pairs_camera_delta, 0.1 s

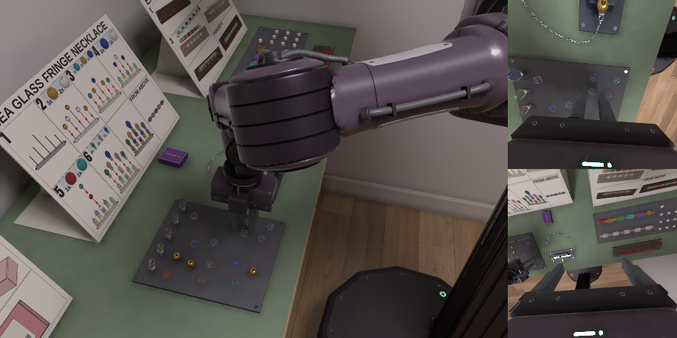R 7 -406 964, 0 73 68, 35 -64 68, 110. L -18 105 893, -1 73 68, 97 18 -18, 21. Camera 724, 1 -73 -68

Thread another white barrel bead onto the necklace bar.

R: position x=+0 y=+0 z=+0 rotation rx=-0.1 ry=+0.0 rz=+0.1 | L: position x=-1 y=-1 z=+1
